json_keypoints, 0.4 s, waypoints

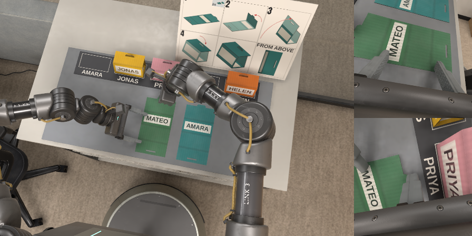R 595 22 800, 1 34 -94, 100 -3 1, 0. L 460 75 800, -2 -77 -63, -100 2 0, 90. Base. Camera 269 -106 1879, 22 5 -97, 17 -99 -1
{"right": {"points": [593.1, -19.2, 913.2, 584.8, 21.8, 800.3, 604.8, 21.3, 800.4]}, "left": {"points": [461.7, 167.4, 876.6, 404.4, 76.0, 800.4, 514.8, 73.3, 800.5]}, "base": [0.0, 0.0, 0.000]}

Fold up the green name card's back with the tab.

{"right": {"points": [586.5, -18.7, 937.2, 576.6, 22.3, 824.4, 596.6, 22.0, 824.3]}, "left": {"points": [461.0, 168.5, 871.7, 404.0, 77.5, 794.7, 514.5, 75.8, 794.2]}, "base": [-0.1, 0.0, -0.001]}
